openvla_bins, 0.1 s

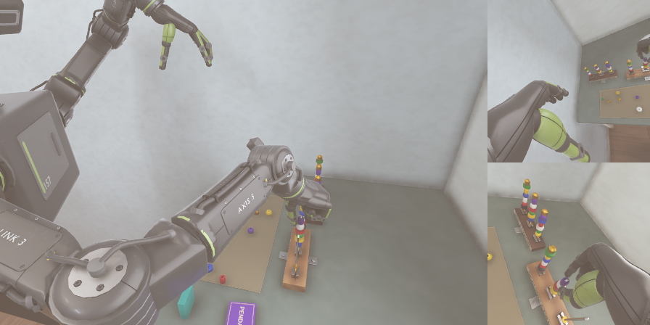R 132 126 640, -2 80 60, 92 -23 33, 9, tips 15 29 125, 15 64 125, 6 43 74, -10 40 66, -22 39 59. L -149 -256 722, 3 88 47, -97 14 -20, 96, tips 15 12 123, 21 -106 124, 4 -106 125, -13 -107 122, -28 -104 102. Base. Camera 544, -4 -88 -47

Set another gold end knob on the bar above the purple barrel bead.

127 118 125 128 128 128 25 128 128 128 128 128 128 128 128 128 128 128 128 128 128 128 128 128 128 128 128 128 255 128 128 128 128 128 128 128 128 128 128 128 128 128 128 128 128 128 128
